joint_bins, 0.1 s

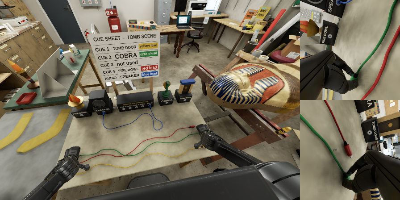R joints -26 55 -17 114 -12 -55 44, 351 -402 12, 3 -48 -88, 100 5 1, 2, tips 12 30 104, 13 52 106, 5 36 62, -9 34 55, -18 33 50. L joints -31 52 -13 117 -15 -59 46, 326 403 14, -1 48 -88, -100 -5 -1, 2, tips 13 -28 104, 15 -49 106, 6 -37 60, -9 -34 53, -18 -33 48. Torso joints 876. Base. Camera 127 -11 683, 64 -10 -76, -15 -99 0

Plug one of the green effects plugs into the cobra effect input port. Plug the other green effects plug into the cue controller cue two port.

128 128 128 128 128 128 128 0 128 128 128 128 128 128 128 128 128 128 128 128 128 128 128 128 128 128 128 128 128 128 0 129 127 128 128 129 128 128 128 126 128 128 127 128 127 127 128 128 128 128
